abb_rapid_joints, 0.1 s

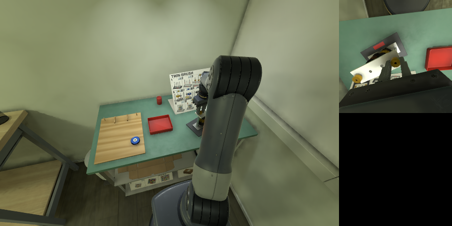R joints 25 35 80 0 64 146, 492 -202 990, 0 0 -100, -16 99 0, 26. Torso joints 516. Base. Head -16 46. Camera 19 131 1543, 67 -19 -72, -28 -96 0
MoveAbsJ [25.1,35.4,80.2,0.0,64.4,145.9], vmax, fine, tool0;
g_MoveTo 25.8;
Set_torso [516.5];
Set_base [0.0,0.0,0.0];
Set_head [-16.0,46.0];

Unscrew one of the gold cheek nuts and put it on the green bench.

MoveAbsJ [25.1,35.2,80.2,0.0,64.7,145.9], vmax, fine, tool0;
g_MoveTo 15.7;
Set_base [0.0,-0.1,0.0];
Set_head [-16.1,45.9];
